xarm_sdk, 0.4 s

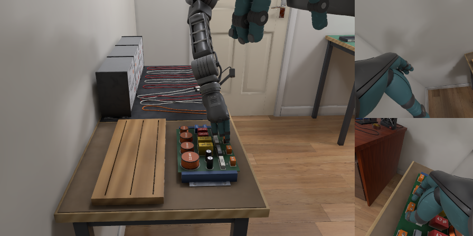R 231 -146 51, -22 8 -97, 41 91 -2, 17, tips 15 25 125, 15 70 126, 6 44 74, -10 41 66. L 449 243 459, 0 0 -100, -100 0 0, 96, tips 15 12 123, 21 -106 124, 4 -106 125, -13 -107 122. Base. Camera 702 497 514, -38 -81 -45, -90 43 -1
right.set_servo_cartesian([230.8, -146.3, 51.3, -179.1, -13.5, 155.3])
right.set_gripper_position(152)
right.move_thumb(15.1, 24.6, 124.9)
right.move_index(15.4, 69.9, 125.7)
right.move_middle(6.2, 43.7, 73.7)
right.move_ring(-9.8, 40.6, 65.8)
left.set_servo_cartesian([448.7, 242.6, 459.3, 180.0, 0.0, -90.0])
left.set_gripper_position(850)
left.move_thumb(15.1, 12.0, 123.1)
left.move_index(21.1, -105.7, 124.2)
left.move_middle(4.0, -106.2, 125.3)
left.move_ring(-12.5, -106.9, 121.5)
base.move(0.0, 0.0, 0.0)

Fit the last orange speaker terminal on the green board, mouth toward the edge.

right.set_servo_cartesian([248.3, -140.3, 116.9, -179.1, -13.5, 155.3])
right.set_gripper_position(150)
right.move_thumb(15.2, 24.7, 124.9)
right.move_index(15.4, 69.5, 125.7)
right.move_middle(6.2, 43.8, 74.0)
right.move_ring(-9.8, 40.4, 65.2)
left.set_servo_cartesian([448.7, 242.5, 459.3, 180.0, 0.0, -90.0])
base.move(0.1, 0.1, 0.0)
